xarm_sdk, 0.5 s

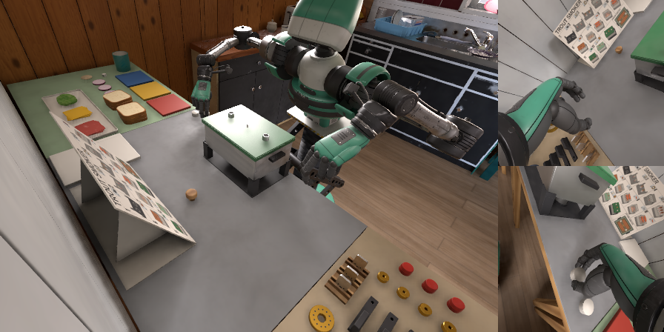R 439 -269 44, 0 0 -100, 64 77 0, 25, tips 15 25 124, 24 65 125, 6 65 125, -10 41 61, -20 40 55. L 485 405 231, 0 0 -100, -97 26 0, 45, tips 15 -17 124, 24 -77 125, 6 -76 126, -10 -40 66, -21 -39 60. Base. Camera 904 668 638, -47 -60 -65, -82 57 7
right.set_servo_cartesian([439.0, -268.9, 43.8, -179.9, -0.2, 140.3])
right.set_gripper_position(217)
right.move_thumb(15.3, 25.4, 124.4)
right.move_index(23.7, 64.6, 125.3)
right.move_middle(5.7, 65.2, 125.3)
right.move_ring(-9.6, 40.5, 60.8)
right.move_little(-20.5, 39.9, 54.7)
left.set_servo_cartesian([485.1, 405.2, 230.7, -180.0, 0.1, -105.1])
left.set_gripper_position(395)
left.move_thumb(15.0, -17.0, 124.3)
left.move_index(23.7, -76.7, 125.4)
left.move_middle(6.2, -76.5, 125.5)
left.move_ring(-9.6, -40.0, 66.0)
left.move_little(-21.4, -39.1, 59.6)
base.move(0.0, 0.0, 0.0)

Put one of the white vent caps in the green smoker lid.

right.set_servo_cartesian([439.8, -254.0, 160.8, -179.9, -0.2, 140.4])
right.set_gripper_position(84)
right.move_thumb(16.2, 46.5, 118.4)
right.move_index(22.3, 55.1, 122.3)
right.move_middle(5.8, 54.7, 121.3)
right.move_ring(-10.0, 40.9, 57.1)
right.move_little(-20.9, 40.6, 51.6)
left.set_servo_cartesian([484.9, 405.3, 230.8, -180.0, 0.1, -105.1])
left.set_gripper_position(393)
left.move_thumb(14.9, -17.3, 124.3)
left.move_index(23.4, -77.2, 125.3)
left.move_middle(6.2, -76.4, 125.6)
left.move_ring(-9.6, -40.0, 66.2)
left.move_little(-21.2, -39.3, 59.5)
